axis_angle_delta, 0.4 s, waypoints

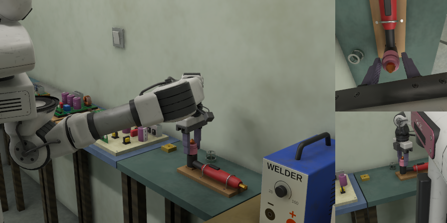R 749 147 907, 0 0 -100, -90 -43 0, 46. Camera 139 -1044 1467, 38 87 -31, 91 -41 -2

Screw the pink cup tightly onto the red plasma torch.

position: 0.0 0.0 0.0; rotation: 0.00 0.00 1.00 52.6
